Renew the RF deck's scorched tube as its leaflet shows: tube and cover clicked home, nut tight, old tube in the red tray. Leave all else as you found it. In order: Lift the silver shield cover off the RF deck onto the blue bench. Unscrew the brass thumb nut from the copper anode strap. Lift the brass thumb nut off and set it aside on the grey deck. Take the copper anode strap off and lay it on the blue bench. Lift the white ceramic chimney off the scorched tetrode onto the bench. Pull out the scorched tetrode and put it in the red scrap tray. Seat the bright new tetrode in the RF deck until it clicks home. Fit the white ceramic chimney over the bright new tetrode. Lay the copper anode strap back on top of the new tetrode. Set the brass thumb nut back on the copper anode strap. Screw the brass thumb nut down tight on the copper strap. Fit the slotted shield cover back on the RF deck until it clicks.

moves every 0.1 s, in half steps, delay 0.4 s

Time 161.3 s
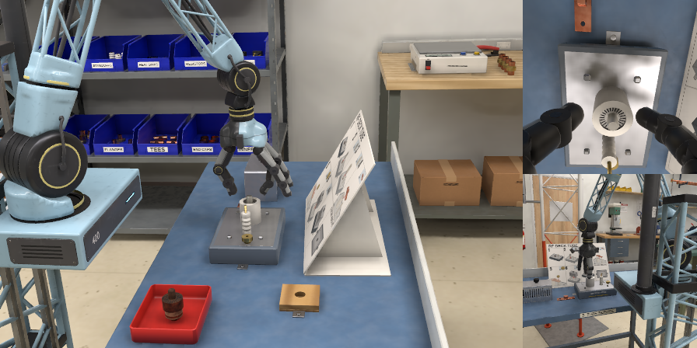C522 R486651618503600500599497490056t500459676i530603672m500539678r470603673e421490586

R481548576501500498500r500503497
R486538558i500501499
R492520531
R498506508502500499500
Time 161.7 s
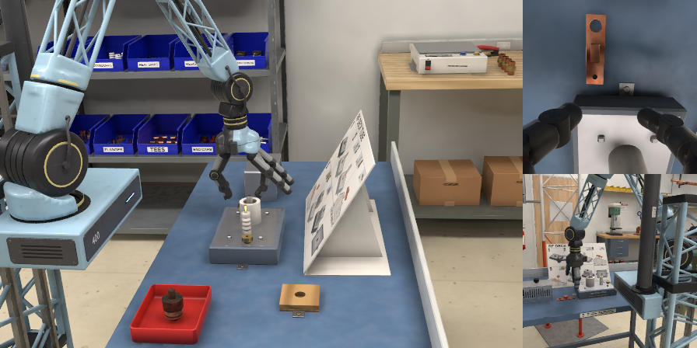C522 R482662637505600499599494490058t500458676i530623659m500540678r470621660e424497602

R500498500
hold
R500502500t500502500m500498500
R501508498t500505500m500495500
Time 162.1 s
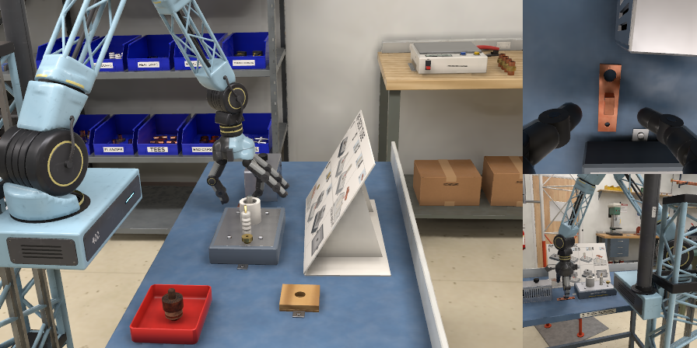C522 R479670650506600498599494490058t500458676i530624657m500540678r470624657e425504613

R501516498t500509500m500491500
R501520498t500511500m500489500
R501518498t500512500m500488500
R501512498t500512500m500488500
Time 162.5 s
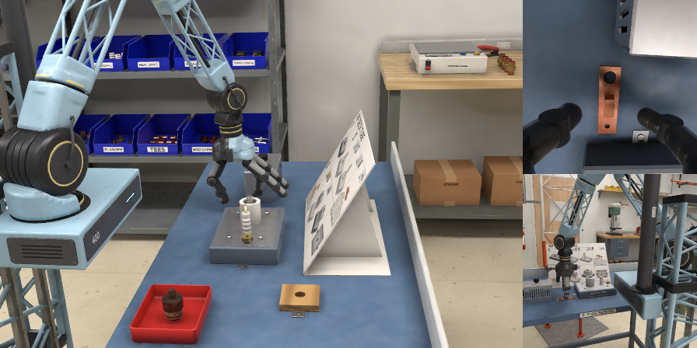C522 R479671650507600499599493490058t500458676i530624657m500540678r470624657e425503613

R500510500t500512500m500488500
R500508500t500512500m500488500
R500506500t500502500m500496499
R500504500t500505498i500496503m500491497r500496503
